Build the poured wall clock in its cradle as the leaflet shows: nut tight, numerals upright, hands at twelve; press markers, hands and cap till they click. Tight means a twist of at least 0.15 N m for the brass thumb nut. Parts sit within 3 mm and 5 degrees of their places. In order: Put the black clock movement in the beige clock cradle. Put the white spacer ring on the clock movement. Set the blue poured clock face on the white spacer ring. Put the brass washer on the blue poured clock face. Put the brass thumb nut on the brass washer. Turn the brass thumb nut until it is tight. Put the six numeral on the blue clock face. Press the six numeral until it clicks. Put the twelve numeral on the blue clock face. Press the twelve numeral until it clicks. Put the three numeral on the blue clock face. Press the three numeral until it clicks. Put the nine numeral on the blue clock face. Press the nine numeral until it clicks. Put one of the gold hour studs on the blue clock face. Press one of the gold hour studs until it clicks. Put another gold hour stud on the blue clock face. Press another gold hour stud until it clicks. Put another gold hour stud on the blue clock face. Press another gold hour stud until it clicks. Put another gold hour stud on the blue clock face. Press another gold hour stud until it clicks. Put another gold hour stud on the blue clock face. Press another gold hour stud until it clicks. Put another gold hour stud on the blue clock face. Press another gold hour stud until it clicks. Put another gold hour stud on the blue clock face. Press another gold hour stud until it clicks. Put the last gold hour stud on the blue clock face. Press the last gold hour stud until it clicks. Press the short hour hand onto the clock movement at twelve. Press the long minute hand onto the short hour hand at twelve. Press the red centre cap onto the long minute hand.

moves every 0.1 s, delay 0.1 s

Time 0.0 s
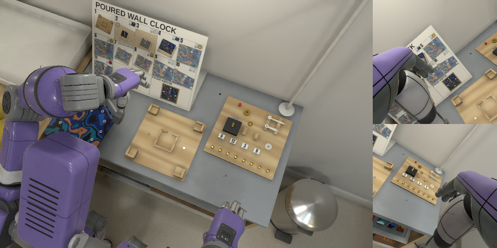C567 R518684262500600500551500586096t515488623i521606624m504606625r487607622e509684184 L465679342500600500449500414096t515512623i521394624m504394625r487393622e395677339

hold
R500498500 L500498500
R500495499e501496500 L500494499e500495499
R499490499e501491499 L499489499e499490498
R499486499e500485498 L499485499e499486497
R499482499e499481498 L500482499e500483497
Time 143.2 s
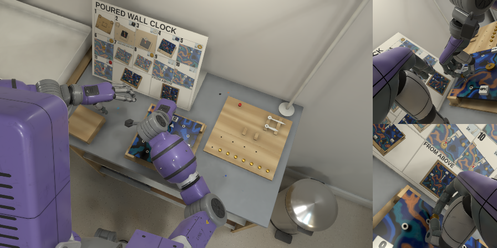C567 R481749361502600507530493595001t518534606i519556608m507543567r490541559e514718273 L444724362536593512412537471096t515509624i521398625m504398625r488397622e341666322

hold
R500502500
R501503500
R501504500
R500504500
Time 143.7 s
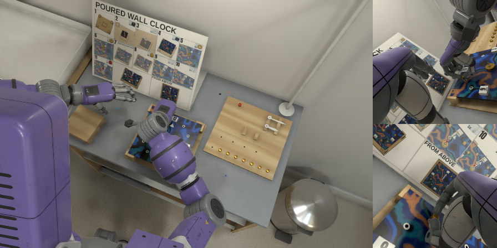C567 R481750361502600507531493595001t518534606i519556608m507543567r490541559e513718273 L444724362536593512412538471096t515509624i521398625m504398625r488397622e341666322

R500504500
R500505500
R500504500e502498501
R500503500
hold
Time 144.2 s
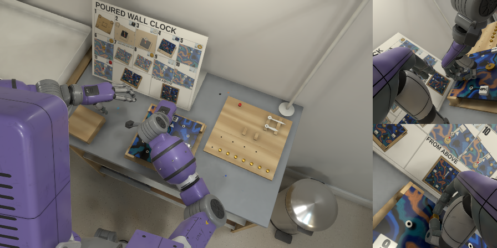C567 R481752362502600507531493595001t518534606i519556608m507543567r490541559e514718272 L444724362536593512412538471096t515509624i521398625m504398625r488397622e341666321

hold
R500501500t500501499i500497498
Rt500501500i500499500
Rt500499500i500501500
Rt500498500i500501500
Rt500497501i500502500
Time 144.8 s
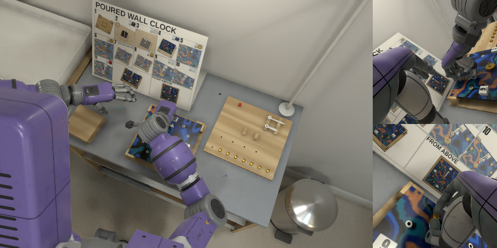C567 R481752361502600507531493595002t518533606i519557609m507543567r490541559e514718272 L444724362536593512412538471096t515509624i521398625m504398625r488397622e341666321

R500500500t500497501i500502500
Rt500494501i500507500m500500501r500500501
Rt500493501i499507499m500500504r500499504
Rt500494501m500500505r500499505
Rt499496500m500500505r500499505
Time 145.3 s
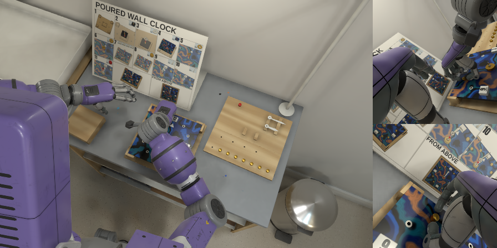C567 R481752361502600507531493595012t518527607i518564608m507543570r490541562e514718272 L444724362536593512412538471096t515509624i521398625m504398625r488397622e341666321

hold
R500499500
R500497500
R500493500t500502500
R500490501t501504500
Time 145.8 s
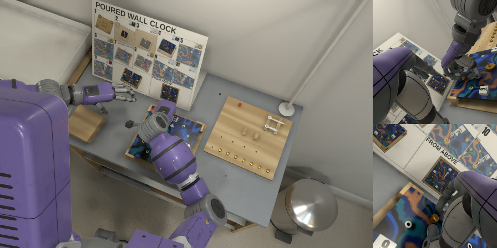C567 R481751361502600507531493595016t517524607i518566608m507543574r490540565e514718272 L444724362536593512412538471096t515509624i521398625m504398625r488397622e341666321

R502493508503500499500t501505500
R504498513506500498500
R503502510505500498500r500500501
R501505504
R500508500
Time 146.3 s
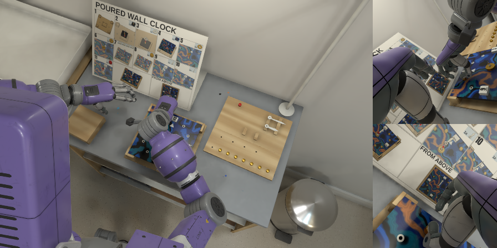C567 R482750366504599513530486594010t518529607i518566608m507543574r490540566e514718273 L444724362536593512412537471096t515509624i521398625m504398625r488397622e341666322

R500510499
R501512500t500499501
R501514500t500498502
R501513500
Rt501497504
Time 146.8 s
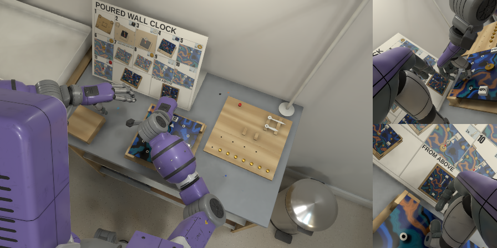C567 R482751365504599513530486594009t517531603i518566608m507543574r490540566e513718273 L444724361536593512412538471096t515509624i521398625m504398625r488397622e341666321

Rt502496505
Rt502495506
R502511500t502495507
R502505500t502495507
R502498500t502494507
R501495500t501494506
R503494497
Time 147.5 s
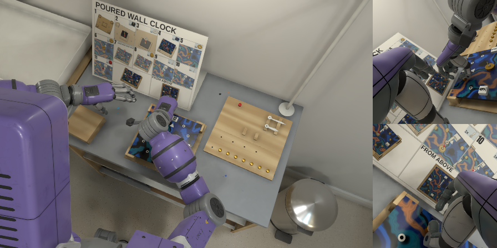C567 R482750366504599513530487594010t518530607i518566608m507543574r490540566e513718273 L444725362536593512412537471096t515509624i521398625m504398625r488397622e341666322

R516493488500496500500
R532493479499492500500t499502498e536492476
R541496474499490500500t499504496e544488468
R543499472498489501500e544485464
R543500472498489501500e541482463
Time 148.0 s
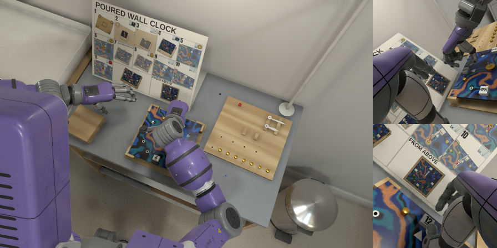C567 R494747358503599512521487597013t518527609i518566608m507543574r490540566e526715265 L444724362536593512412538471096t515509624i521398625m504398625r488397622e341666321

R543500472498489500500e538477462
R543500472498489500500
R544500472498489501500
R542501472498489501500
R542502473498490500500
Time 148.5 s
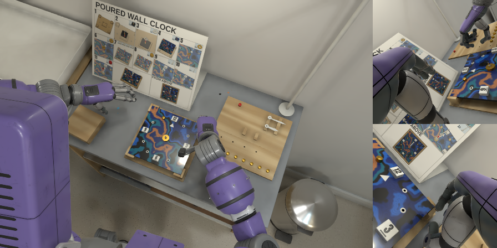C567 R517747342500600509500491600011t517529607i518566608m507543574r490540566e546702244 L444724362536593512412538471096t515509624i521398625m504398625r488397622e341666321

R532510479498492500500
R521516487499495501500
R510513494
hold
hold
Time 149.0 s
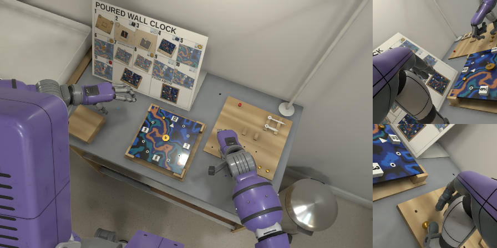C567 R531751333499600507488493599011t517529607i518566608m507543574r490540566e553692234 L444724362536593512412538471096t515509624i521398625m504398625r488397622e341666321

hold
R500510499
R500520499
R500519499
R500510500
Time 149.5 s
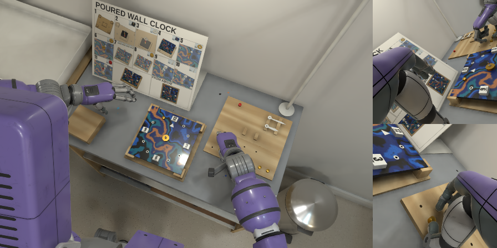C567 R531757332499600507488493599011t517529607i518566608m507543574r490540566e552694234 L444724362536593512412537471096t515509624i521398625m504398625r488397622e341666321

hold
hold
R500501500
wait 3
Rt500503500i500495500
hold
Rt500503500i500495500
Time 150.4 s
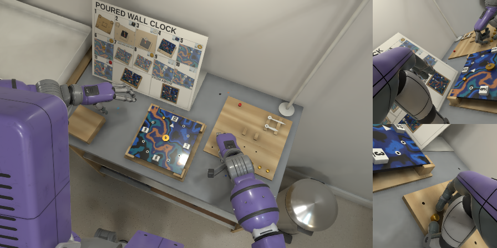C567 R531758332499600507488493599010t517529606i518565608m507543574r490540566e551695234 L444724362536593512412538471096t515509624i521398625m504398625r488397622e341666321

Rt500503500i500495500
Ri500495500
Rt500503500i500495500
Rt500503500i500497500
Rt500500499i500499499r500500499
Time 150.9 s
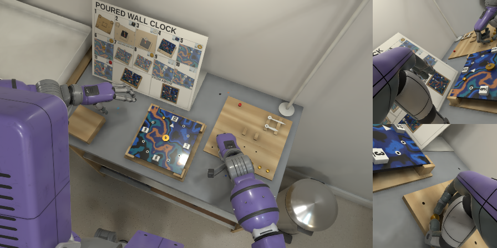C567 R531758332499600507488493599002t517533607i518557608m507543574r490540566e551695234 L444724362536593512412538471096t515509624i521398625m504398625r488397622e341666321

Rt501501498i501498498m500500498r500500497
Rm500500497
R500498500t501503499i501496499m500500497r501500497
R500494500m500500497r501500497
R500490500m500500497
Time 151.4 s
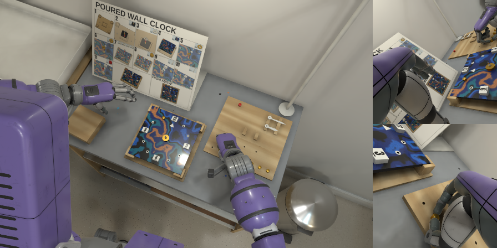C567 R531758332499600507488493599001t518534606i519557608m507543571r490540563e551695234 L444724362536593512412537471096t515509624i521398625m504398625r488397622e341666322

R500486500t500502499m500500497r500501498
R498478501
R493469503500499500500
R483468508
R470478513499499500500
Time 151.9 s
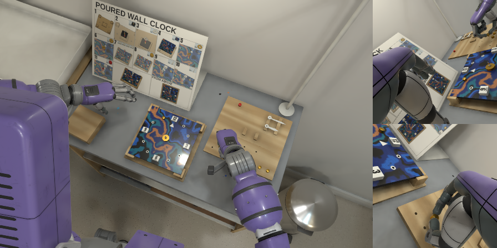C567 R530748333499600507487492599001t518534606i519556608m507543567r490541560e553692234 L444724362536593512412538471096t515509624i521398625m504398625r488397622e341666321

R460488517499498500500i500497498m500501499r500501499
R456495518500498500500
R454499519500498500500e483520531
R454500519500498500500e481519532
R455500519e478518532
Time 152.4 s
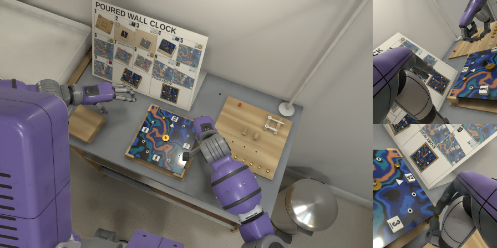C567 R509741342498600507484493599001t518534606i519556608m507544566r490542559e547700247 L444725362536593512412537471096t515509624i521398625m504398625r488397622e341666322

R453500519501498500500e475517532
R454500519e474514532
R454500519500498500500
R457502517500498500500
R460507516
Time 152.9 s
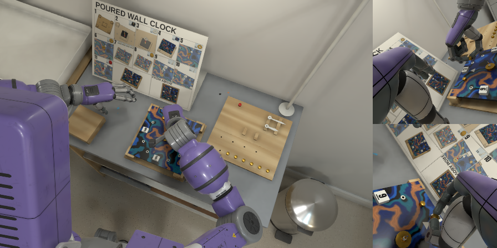C567 R484741352498600507481493598001t518534606i519556608m507544566r490542559e533708265 L444725362536593512412537471096t515509624i521398625m504398625r488397622e341666322

R470513512500499500500
R482520507500499500500
R493519502
R498510500
hold
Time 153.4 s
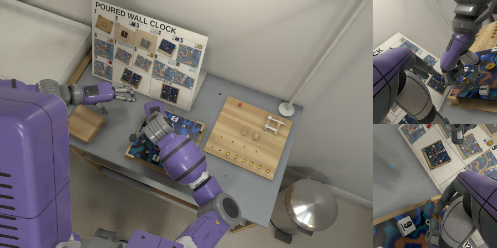C567 R471749358499600506479494598001t518534606i519556608m507544566r490542559e523713272 L444724362536593512412537471096t515509624i521398625m504398625r488397622e341666322

R500500500
hold
hold
R500502501
R500503501
R500504500
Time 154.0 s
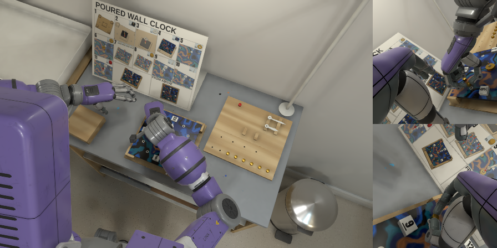C567 R471750358498600507479493598001t518534606i519556608m507544566r490542559e522713272 L444724362536593512412538471096t515509624i521398625m504398625r488397622e341666322

R500504500
R500505500
R500504500
R500504500
hold
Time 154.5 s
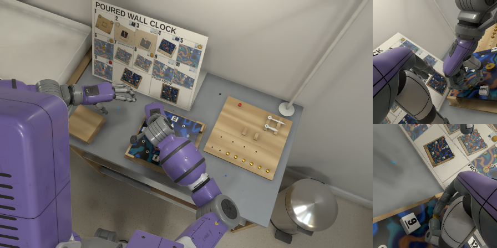C567 R471752358498600507479493598001t518534606i519556608m507544566r490542559e522714271 L444724362536593512412538471096t515509624i521398625m504398625r488397622e341666322

R500501500
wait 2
Rt499501500i500498499
Rt500500501i500499500
Rt500499500i500501500
Rt501498500i500502500
Rt501497501i500503500
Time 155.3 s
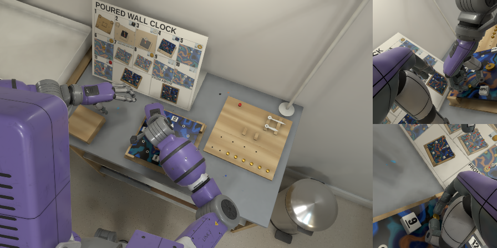C567 R471752358498600507479493598002t518533607i518557608m507544566r490542559e522714271 L444724362536593512412538471096t515509624i521398625m504398625r488397622e341666322

R500500500t500496501
Rt499495500i499507500m500499503r500499502
Rt499495500m500499505r500499504
Rt499496500i499504500m500500506r500499505
Rt500499500r500499504
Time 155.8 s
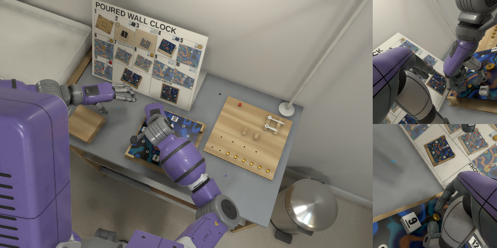C567 R471752358498600507479493598011t518528607i518564608m507543569r490541561e522714271 L444724362536593512412538471096t515509624i521398625m504398625r488397622e341666322

R500499500m499500503
R500498500r500500502
R500495500t500501500
R500491500t500502500
R499491504502500500500
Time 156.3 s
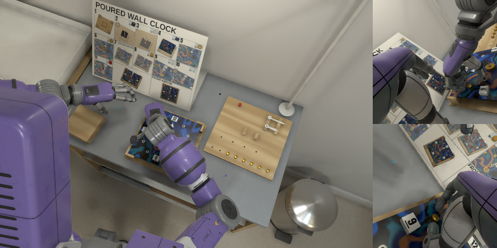C567 R471751358498600507479493598012t518527607i517565608m506543574r490540566e522714271 L444724362536593512412538471096t515509624i521398625m504398625r488397622e341666322

R498496512506500501500
R498501513506500502500
R499504506503500501500
R500506501
R500508500
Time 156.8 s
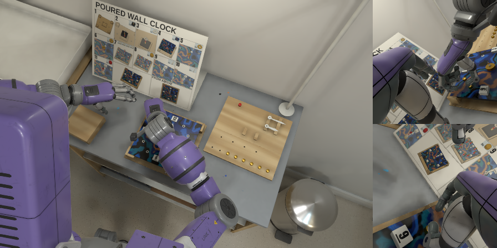C567 R470750362497599513479486597011t518529606i517565608m506543574r490541566e521714272 L444724362536593512412537471096t515509624i521398625m504398625r488397622e341666322

R500511500
R500514500
R500514500
R500513500
hold
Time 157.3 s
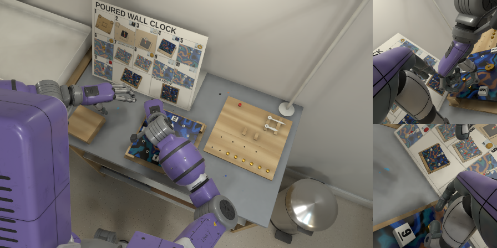C567 R470751362497599514479486597010t517530603i517565608m506543574r490541566e521715271 L444724361536593512412538471096t515509624i521398625m504398625r488397622e341666321

hold
R500505501t502498505
R500498501
R500494501t502498505
R502491499t502498504
R513484494t500499502e515491496
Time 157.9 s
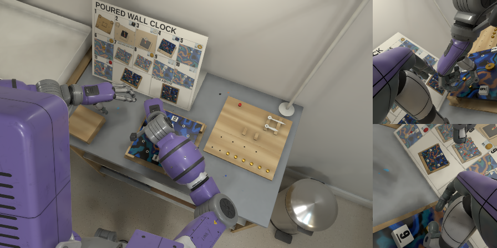C567 R470750362497599513479487597011t518528607i517565608m506543574r490541566e521714272 L444725362536593512412537471096t515509624i521398625m504398625r488397622e341666322

R526480488500501500500t499501499
R538486482499501500500t499501497
R544496478498501500500
R547500477498502500500
R548500478498502500500
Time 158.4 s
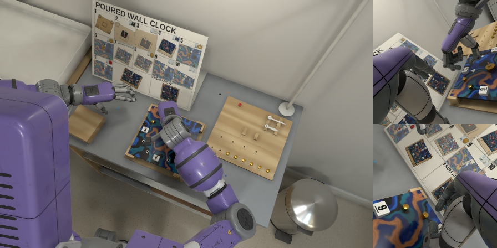C567 R485743355497599512481487597011t518529607i517565608m506543574r490541566e533709264 L444724362536593512412538471096t515509624i521398625m504398625r488397622e341666321

R549501478498502499500
R547500478
R549500477498502500500e526474468
R548500477498502500500
R548501478498502500500
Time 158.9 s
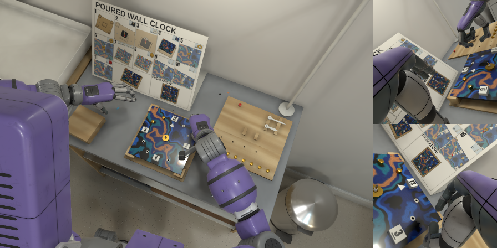C567 R511743342498600510484490598011t518528606i517565608m506543574r490541566e548699246 L444724362536593512412538471096t515509624i521398625m504398625r488397622e341666321

R548502478
R543506480499501500500
R538512482
R523519489499501500500
R511522495
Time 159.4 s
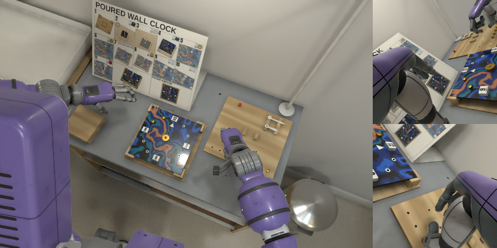C567 R535745331499600508486492599011t518528606i517565608m506543574r490541566e555687232 L444724362536593512412538471096t515509624i521398625m504398625r488397622e341666321

R504516498
hold
hold
hold
R499511500
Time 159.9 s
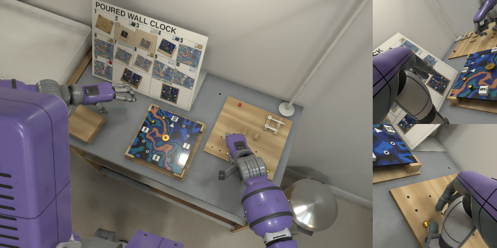C567 R538752329499600507487493599011t518528606i517565608m506543574r490541566e555688231 L444724362536593512412538471096t515509624i521398625m504398625r488397622e341666321

R499520500500501500500
R500518499
R500509500
R500504500
hold
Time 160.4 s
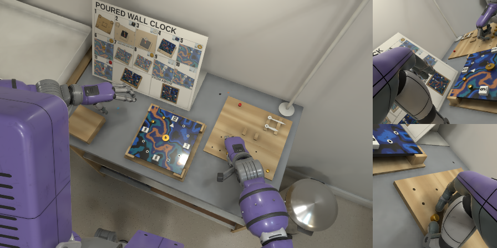C567 R538758329499600507488493599011t518528606i517565608m506543574r490541566e553691232 L444724362536593512412538471096t515509624i521398625m504398625r488397622e341666322

hold
Rt500505501i501495500
hold
Rt500504500i501494499
Rt500503500i500494500
Ri500495500
Rt500502500i500495500
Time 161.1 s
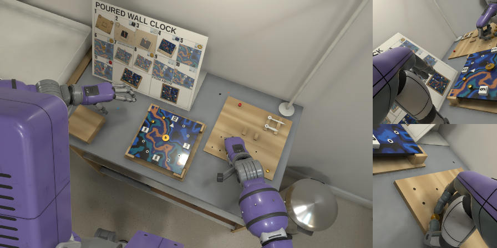C567 R538758329499600507488493599003t518533606i518559608m506543574r490541566e553691231 L444724362536593512412538471096t515509624i521398625m504398625r488397622e341666322

Rt500499500i500499499
Rt501501499i501497498m500500498r500500498
R500499500m500500497r500500497
R500495500t500503499i500496499
R500490500i500496499m500500497r500500497
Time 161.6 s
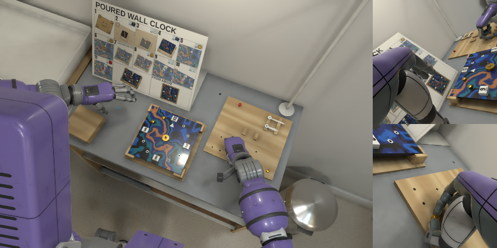C567 R538758329499600507488493599002t518533606i519556608m506543572r490541564e553691232 L444724362536593512412537471096t515509624i521398625m504398625r488397622e341666322

R500485500i500497499m500500497r500500497
R497478501500499500500t500502499
R490466502500496500500
R477466503500494500500r500501499
R461478505500493500500
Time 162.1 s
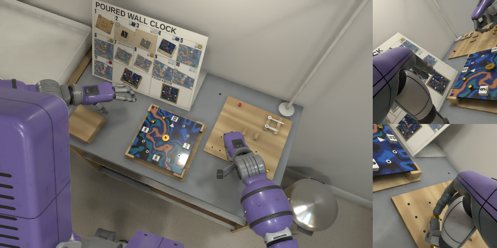C567 R535745330499600507484493598001t518534606i518556608m506543568r490541561e555687231 L444724362536593512412538471096t515509624i521398625m504398625r488397622e341666322

R449490507499491500500
R446497508499490500500e492517522
R445500508500489500500
R445500507500489500500
R445500507500489501500
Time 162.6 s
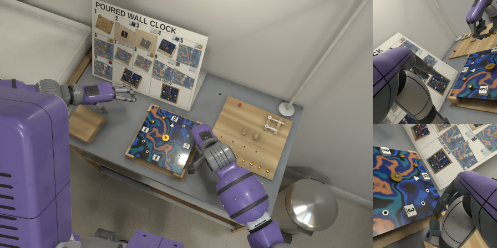C567 R508742334498600506467493594001t518534606i518556608m506543568r490542560e552693240 L444724362536593512412537471096t515509624i521398625m504398625r488397622e341666322

R444500507500489501500
R444500507500489500500
R445499508500489500500
R447502507500489500500
R449505507500490500500
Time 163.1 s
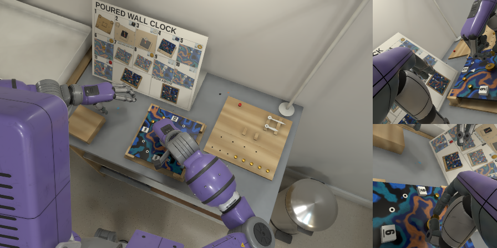C567 R478741338496600506449493586001t518534606i518556608m506543568r490542560e541704256 L444724362536593512412537471096t515509624i521398625m504398625r488397622e341666322

R460512505500493500500
R476520503501495501500
R490520501501497501500
R497511500
hold
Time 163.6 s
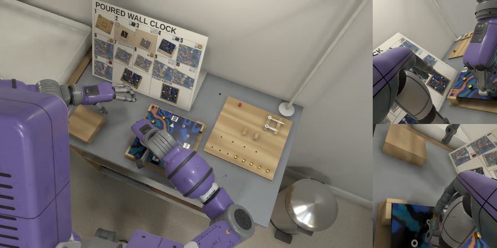C567 R463749340495600506440493580001t518534606i518556609m506543568r490542560e531711264 L444724362536593512412537471096t515509624i521398625m504398625r488397622e341666322

hold
hold
R500501500
R500502500
R499505500
R500507500
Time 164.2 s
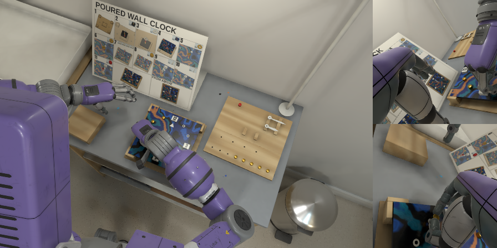C567 R463750340495600506440493580001t518534606i518556609m506543568r490542560e531712264 L444724362536593512412538471096t515509624i521398625m504398625r488397622e341666321

R500506500
R500504500
R500502500
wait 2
Rt500501499i500498499
Rt500499500i500499500
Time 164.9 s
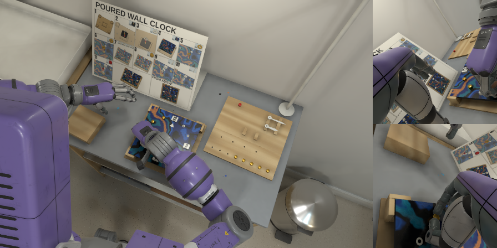C567 R462752340495600506440492580001t518534606i518556608m506543568r490542560e530712263 L444724362536593512412538471096t515509624i521398625m504398625r488397622e341666322

R500500500i500501500
Rt500498500i500502500
Rt500497500i500503500
Rt500497500i500503500
Rt500495500i499507499m500500502r500499502
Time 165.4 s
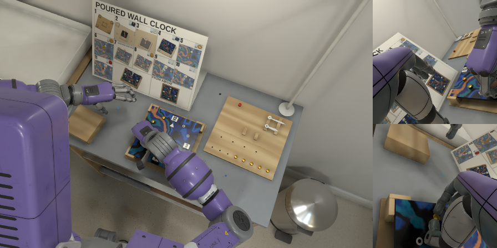C567 R462752339495600506440493580004t518532606i518558609m506543568r490542560e530712263 L444724362536593512412538471096t515509624i521398625m504398625r488397622e341666321

Rt500498500m500500504r500499504
Rm500500505r500499505
hold
R500499500
R500498500
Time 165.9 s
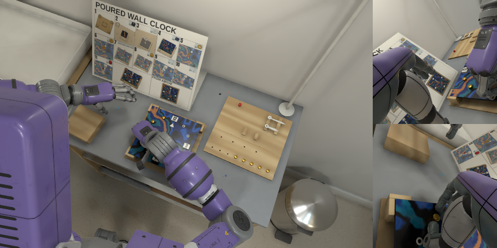C567 R462752339495600506440493580011t518528606i517566608m506543573r490540565e530712263 L444724362536593512412538471096t515509624i521398625m504398625r488397622e341666322

R500495500r500500501
R500492500m500500501
R498492504501500501500
R494495510504500503500
R493500511505500503500
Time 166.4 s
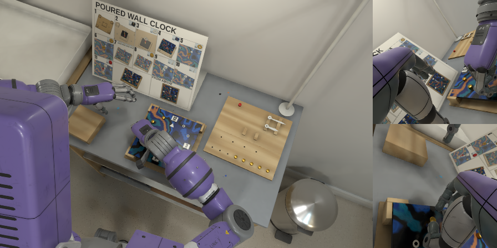C567 R462749340495600506440492580011t518528606i517566608m506543574r490540566e530712264 L444724362536593512412538471096t515509624i521398625m504398625r488397622e341666322

R496504506503500502500
R499506501
R500508500
R500511499t500500501
R500513499e500501499
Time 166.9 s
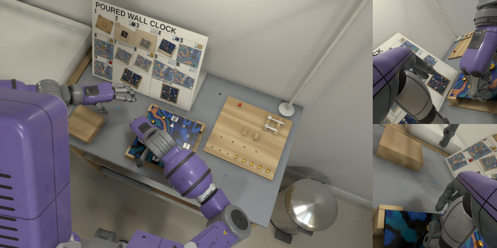C567 R460750343491599511440486579010t518529605i517566608m506543574r490540566e529713264 L444724361536593512412538471096t515509624i521398625m504398625r488397622e341666321

R500513500
Rt500498504
R499512501t500497505
Rt500497506
hold
R499508501t500496507
R499501501
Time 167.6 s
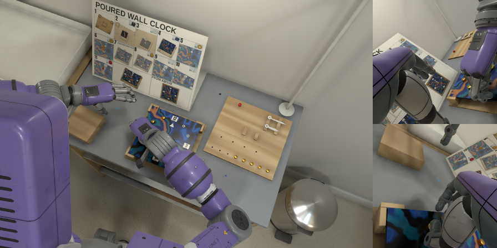C567 R460751343492599511440486579009t517531603i517566608m506543574r490540566e529713264 L444724361536593512412538471096t515509624i521398625m504398625r488397622e341666322

R499497501t501495507
R500495500
R508489498500501500500
R521481496500504500500t500498500
R535482493500506500500t500502497
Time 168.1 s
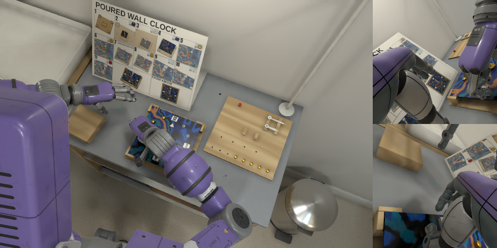C567 R461748343492599511441487579014t518526611i517566608m506543574r490540566e530712265 L444724362536593512412538471096t515509624i521398625m504398625r488397622e341666322

R545492491499508500500t500503496
R550499490498509500500
R551500490499509500500
R551500490499509499500
R552500490498509499500
